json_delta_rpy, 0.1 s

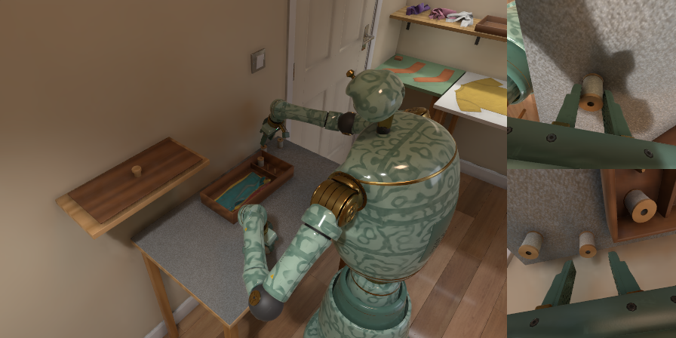R 698 -204 93, 38 0 -93, -1 100 -1, 46. L 325 228 34, -2 -32 -95, 100 0 -2, 29. Base. Camera -252 897 1106, 53 -56 -63, -74 -67 -3

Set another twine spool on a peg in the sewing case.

{"right": {"position": {"x": 4.1, "y": -2.3, "z": -6.4}}, "left": {"grip": 0.22}}
